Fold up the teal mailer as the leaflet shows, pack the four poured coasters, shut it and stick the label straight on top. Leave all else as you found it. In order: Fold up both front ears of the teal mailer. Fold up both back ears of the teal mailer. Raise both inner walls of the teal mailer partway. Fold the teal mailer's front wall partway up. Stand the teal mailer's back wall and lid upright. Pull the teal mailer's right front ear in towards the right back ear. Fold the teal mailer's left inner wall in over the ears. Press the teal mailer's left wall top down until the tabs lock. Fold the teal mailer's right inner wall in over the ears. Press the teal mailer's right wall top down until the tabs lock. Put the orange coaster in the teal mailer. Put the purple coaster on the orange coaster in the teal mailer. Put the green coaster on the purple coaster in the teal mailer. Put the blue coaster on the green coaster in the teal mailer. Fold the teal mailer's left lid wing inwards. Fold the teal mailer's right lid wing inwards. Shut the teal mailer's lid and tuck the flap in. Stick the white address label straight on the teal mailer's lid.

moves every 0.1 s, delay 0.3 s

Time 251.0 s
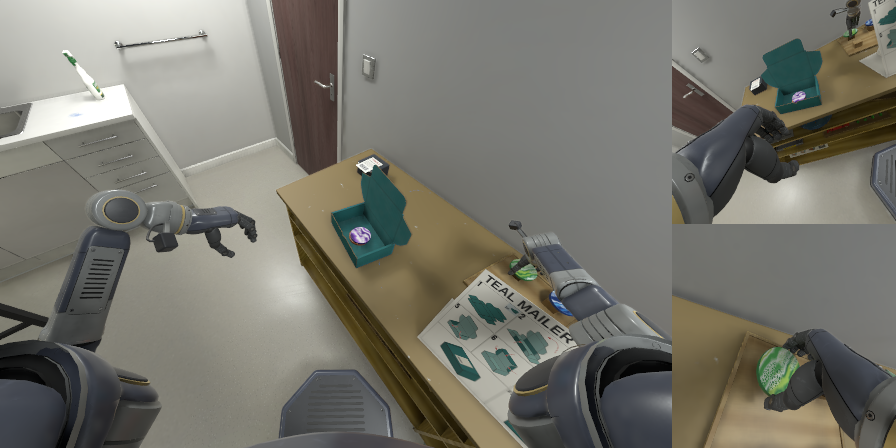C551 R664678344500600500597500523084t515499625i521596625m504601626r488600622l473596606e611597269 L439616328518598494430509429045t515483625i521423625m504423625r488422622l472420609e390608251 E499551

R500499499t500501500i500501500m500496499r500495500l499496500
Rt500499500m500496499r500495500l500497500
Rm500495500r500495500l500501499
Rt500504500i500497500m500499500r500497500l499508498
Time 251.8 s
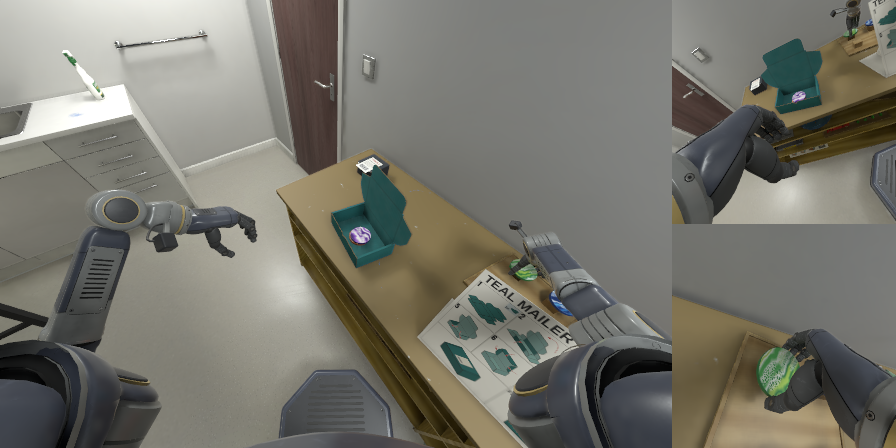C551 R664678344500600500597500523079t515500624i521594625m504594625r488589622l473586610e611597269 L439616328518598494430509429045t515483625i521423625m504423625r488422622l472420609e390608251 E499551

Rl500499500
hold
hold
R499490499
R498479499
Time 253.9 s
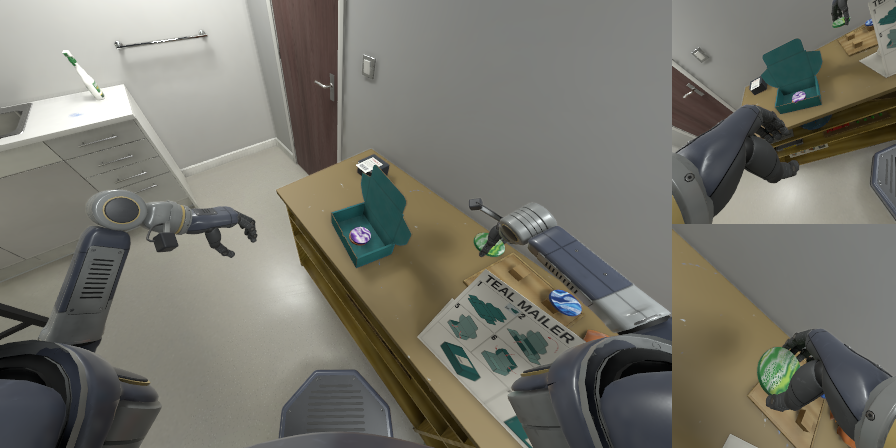C551 R610640344500600501572499570076t514503624i522594625m504594625r488588622l472590609e621587251 L439616328518598494430509429045t515483625i521423625m504423625r488422622l472420609e390608251 E499551

R447505489500496500500e491512519
R447505489500497500500e489512523
R447505490500497500500e486513526
R448505490500496501500e483514527
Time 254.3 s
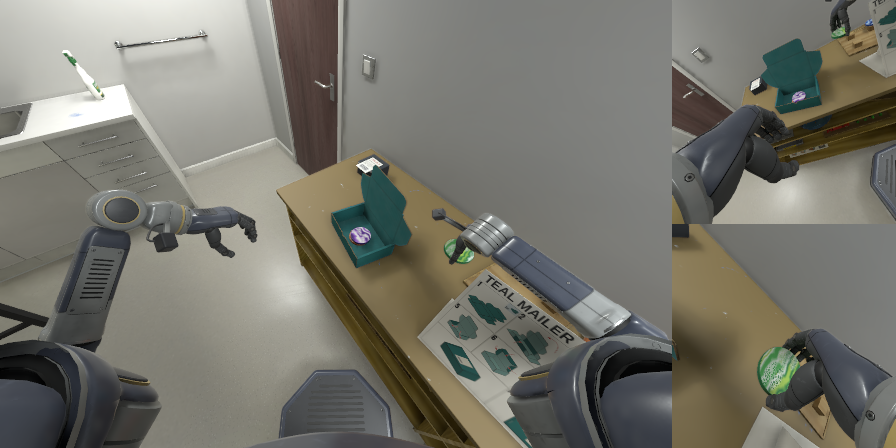C551 R587642340500600500567499574076t514503624i522594625m504594625r488588622l472590609e618591256 L439616328518598494430509429045t515483625i521423625m504423625r488423622l472420609e390608251 E499551

R448505489500496501500e479514529
R447505489500496500500e476515531
R447505489499496500500e471515532
R447505490499496500500e468515531
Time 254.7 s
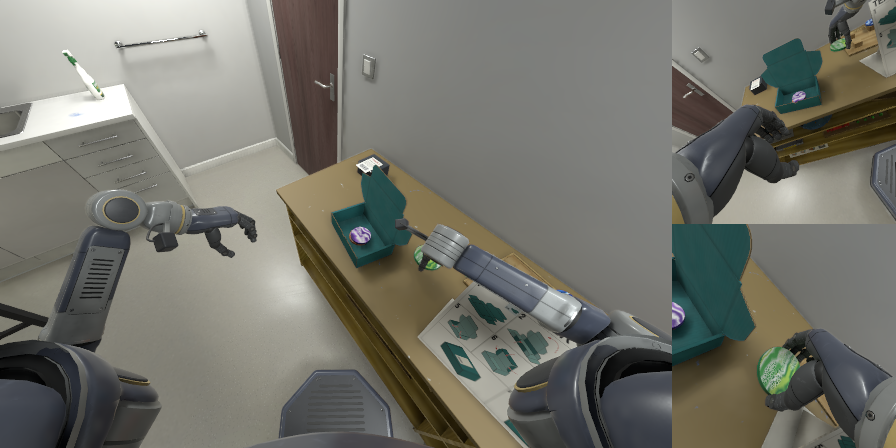C551 R564644336500600501563500578076t515502624i522594625m504594625r488588622l472590609e612597266 L439616328518598494430509429045t515483625i521423625m504423625r488423622l472420609e390608251 E499551

R448506494500495500500e466513530
R450508500500493501500e467509528
R461510517500488501500
R474512534500484500500
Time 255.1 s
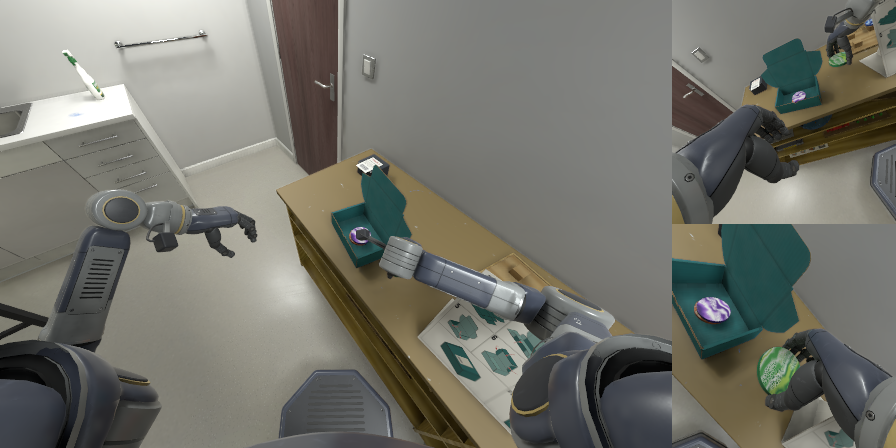C551 R538647331500600500557500582076t515502624i522594625m504594625r488588622l472590609e596605283 L439616328518598494430509429045t515483625i521423625m504423625r488422622l472420609e390608251 E499551

R487513545501482500500e496487515
R495513550501481501500e501484513
R499513552501481501500e501485512
R500513552501481501500e497487513
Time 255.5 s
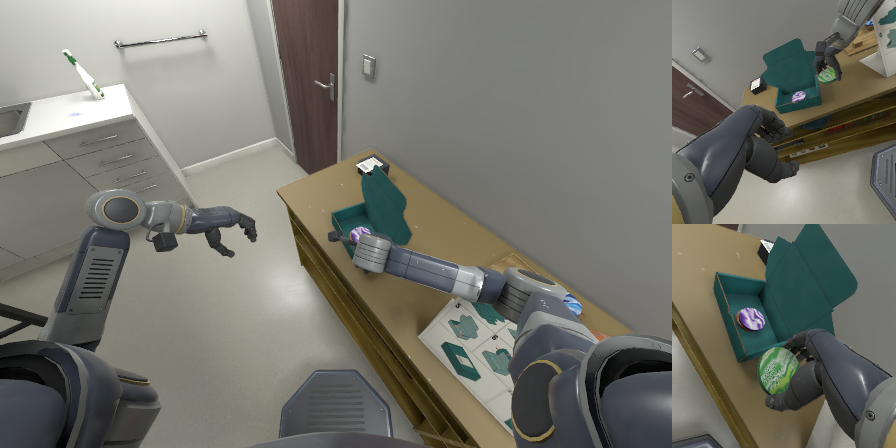C551 R525653344501600500539500592076t515502624i522594625m504594625r488588622l472590609e589603292 L440616328518598494430509429045t515483625i521423625m504423625r488422622l472420609e391608251 E499551

R499513552501481501500e493487515
R499513552501481501500e488487517
R499512553501481500500e483487518
R500511549501482500500e479489518
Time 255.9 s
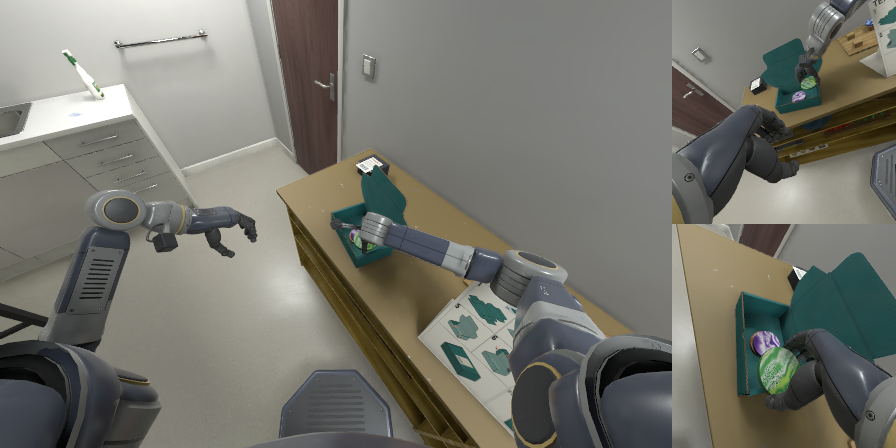C551 R524659366500600499511501599076t515502624i522594625m504594625r488588622l472590609e587597298 L439616328518598494430509429045t515483625i521423625m504423625r488423622l472420609e390608251 E499551

R501505531502489501500
R503499512
hold
hold
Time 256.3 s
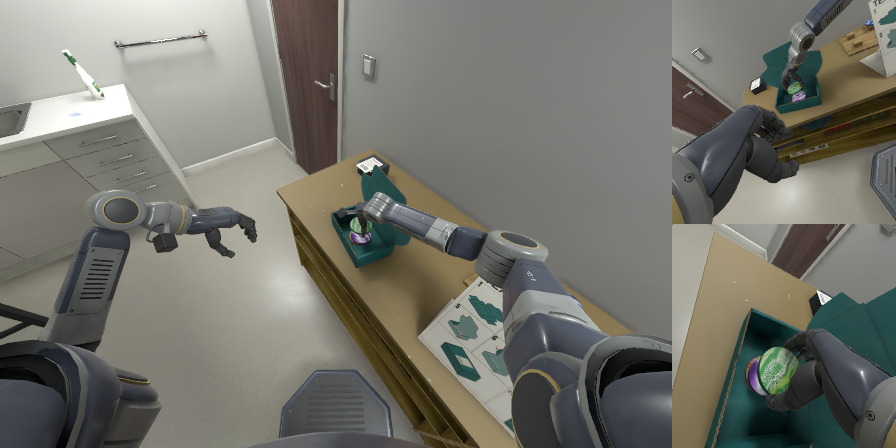C551 R522665384500600499488501599076t515502625i522594625m504594625r488588622l472590609e581593303 L439616328518598494430509429045t515483625i521423625m504423625r488423622l472420609e390608251 E499551

hold
hold
hold
R502500499
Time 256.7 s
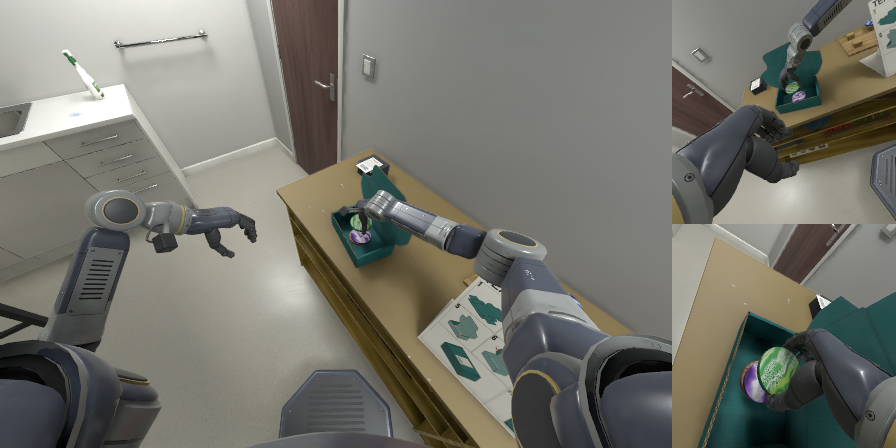C551 R523664386500600500487500599076t515502624i522594625m504594625r488588622l472590609e580593304 L439616328518598494430509429045t515483625i521423625m504423625r488422622l472420609e390608251 E499551

hold
hold
hold
hold
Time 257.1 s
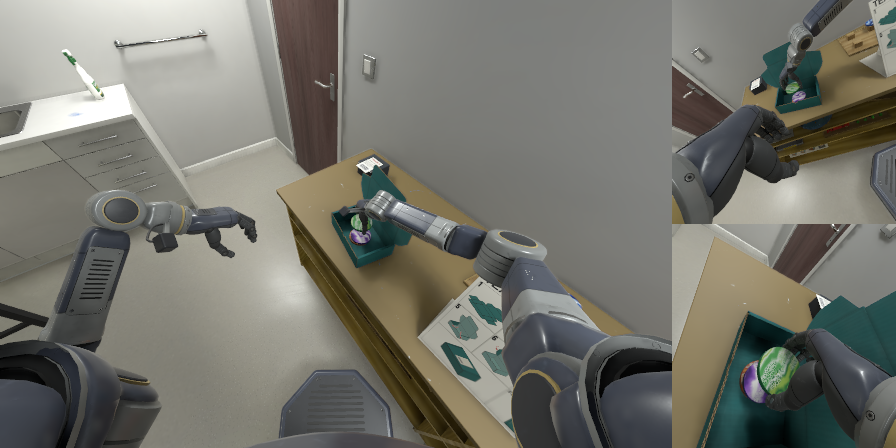C551 R523665385500600500488500599076t515502624i522594625m504594625r488588622l472590609e580593304 L440616328518598494430509429045t515483625i521423625m504423625r488422622l472420609e391608251 E499551

R501513498
R501526497
R500532497
R501530499i498489501m501494500
R500522499e489505501
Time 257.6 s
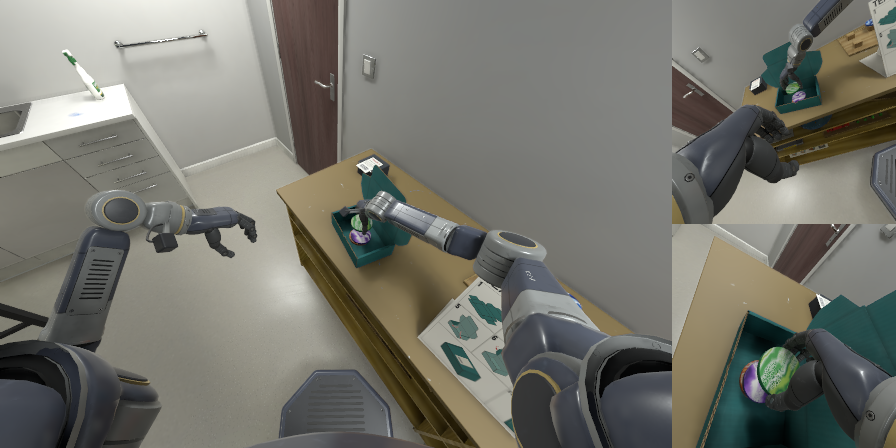C551 R523669385500600500487500599076t515502624i522594625m504594625r488588622l472590609e579596303 L439616328518598494430509429045t515483625i521423625m504423625r488423622l472420609e390608251 E499551

R501512499t501513501i499491501m501495500
R500505499t500504500i500497500m500498500
R501501498t500499500i501501500m500501500r500501500l500501500
Rt500498500i501502500m500502500r500503500
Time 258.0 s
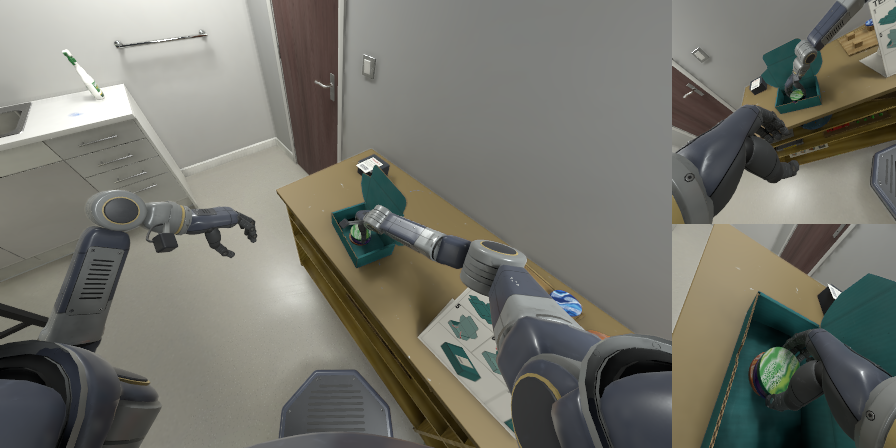C551 R523680385500600500487500599077t515503625i521594625m504594626r488588622l472590609e575599303 L439616328518598494430509429045t515483625i521423625m504423625r488423622l472420609e390608251 E499551

Rt500497500i501504500m500504500r500504500l500502499
Rt500496500i500504500m500505500r500505500l500504498
Rt500488499i500509499m500510500r500513500l501511495
Rl500513494
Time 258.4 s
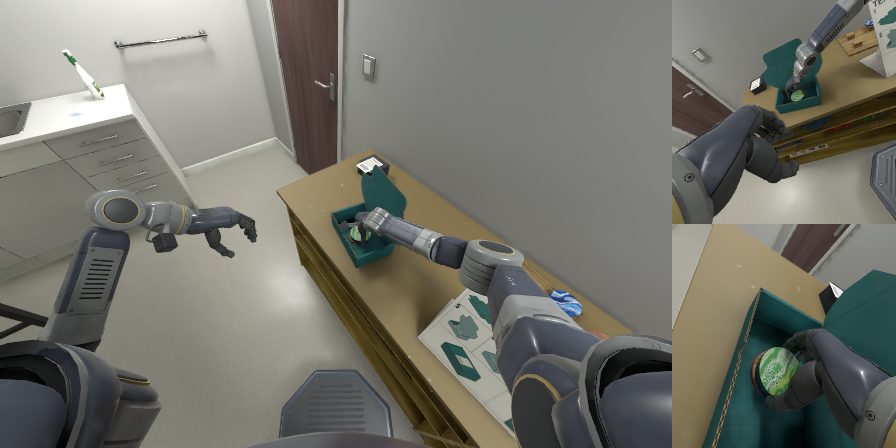C551 R523681385500600500487500599080t515500624i522596625m504595626r488589622l472591609e574599303 L439616328518598494430509429045t515483625i521423625m504423625r488423622l472420609e390608251 E499551

Ri499505499
Rr500506500
Rr500504500
hold
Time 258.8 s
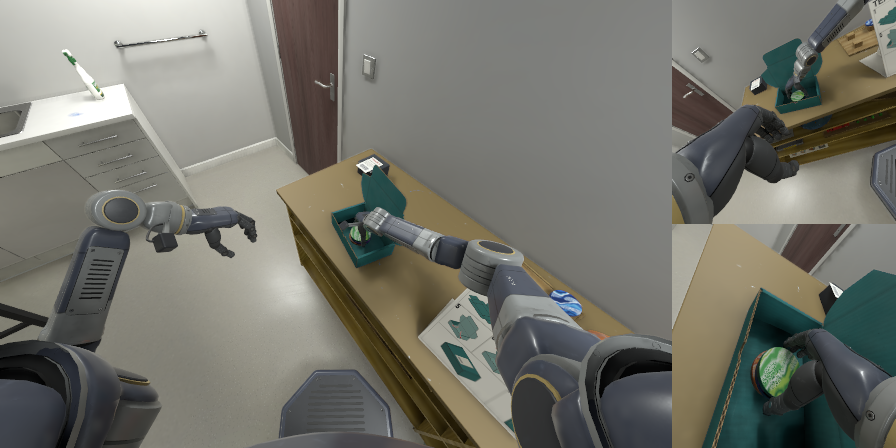C551 R523681385500600500487500599096t515490623i522605625m504604626r488601622l472601604e574599303 L439616328518598494430509429045t515483625i521423625m504423625r488423622l472420609e390608251 E499551

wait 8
R500499498
hold
hold
hold
R500481499
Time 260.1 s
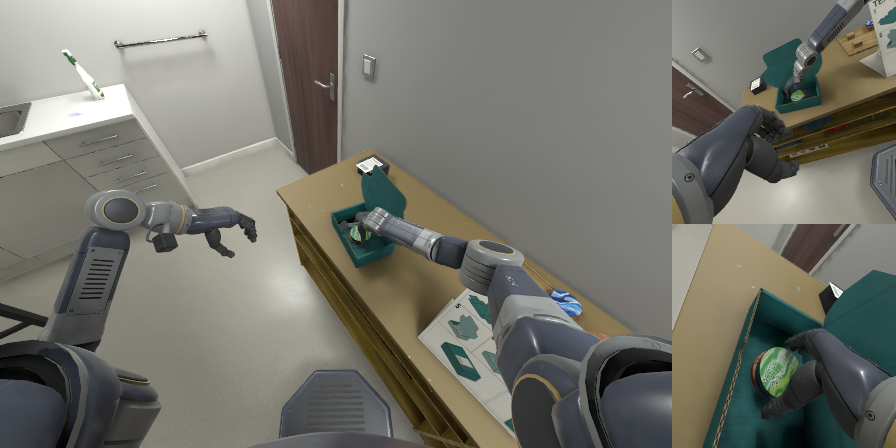C551 R523681385500600500487500599096t515488623i521606624m504606626r487607622l472605602e574599303 L439616328518598494430509429045t515483625i521423625m504423625r488423622l472420609e390608251 E499551

R501462498
R503455492
R504458483500502500500e523485498
R507466469499504500500
R510476455499505500500
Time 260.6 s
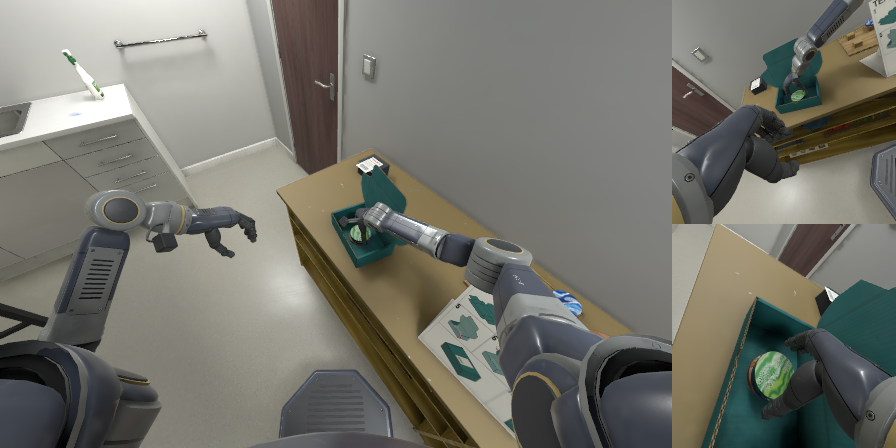C551 R523673385500600501487499599096t515488623i521606624m504606626r487607622l472605602e578597303 L440616328518598494430509429045t515483625i521423625m504423625r488422622l472420609e391608251 E499551

R511481449500506500500e528505476
R511481448500506500500e525503477
R511481448499506500500e522503477
R511481449499507499500e520504477
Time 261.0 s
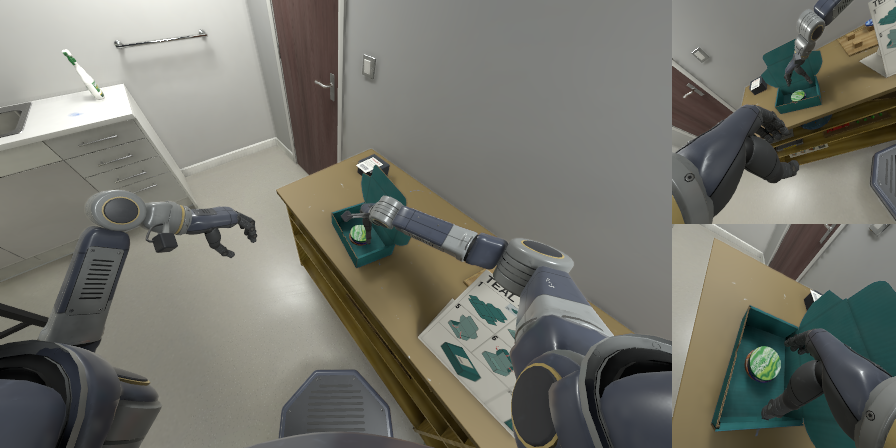C551 R526658372499600500492500600096t515488623i521606624m504606626r487607622l472605602e590594297 L439616328518598494430509429045t515483625i521423625m504423625r488423622l472420609e391608251 E499551

R511481449499507499500e517503478
R512482449499506500500e516501478
R515482450499506500500e517500476
R521483454499506500500e518498473
